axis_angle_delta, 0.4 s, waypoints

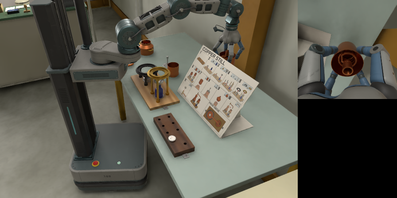R 733 33 891, 2 0 -100, 100 -6 2, 80, tips 0 -50 157, 49 0 157, 0 49 157, -50 0 157. Base. Camera 322 -1189 1534, -2 80 -60, 100 0 -4

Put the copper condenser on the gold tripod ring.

position: -2.3 0.1 6.4; rotation: -0.01 0.01 1.00 26.2; gripper: 6.5; thumb: 0.0 1.6 -0.4; index: -2.6 0.0 -0.7; middle: 0.0 -2.6 -0.7; ring: 2.6 0.0 -0.7
base: 0.0 0.0 0.0
